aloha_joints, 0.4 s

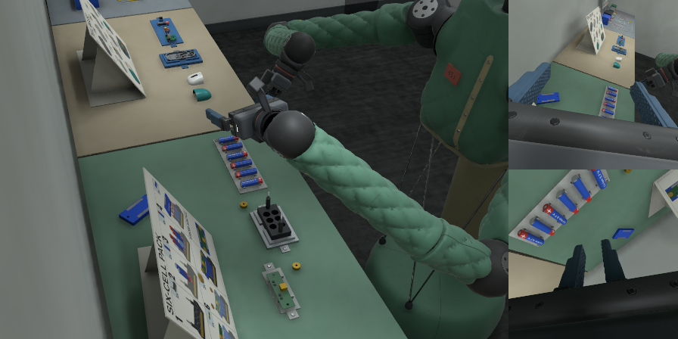R joints 52 54 -44 135 -130 94 -88, 677 -235 972, 61 7 -79, 38 85 37, 23. L joints 72 32 -44 87 117 -64 141, 887 42 1214, 7 -96 -25, -100 -8 1, 110. Torso joints 575. Base. Camera 1331 959 1886, -36 -68 -64, -89 46 2
[1.258, 0.552, -0.759, 1.526, 2.034, -1.112, 2.467, 1.00, 0.910, 0.948, -0.765, 2.355, -2.271, 1.644, -1.536, 0.21, 0.575, 0.000, 0.000, 0.000]

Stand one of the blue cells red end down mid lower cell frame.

[1.258, 0.553, -0.760, 1.528, 2.033, -1.110, 2.469, 1.00, 0.963, 0.842, -1.028, 2.255, -2.433, 1.713, -1.835, 0.21, 0.575, 0.000, 0.000, 0.000]
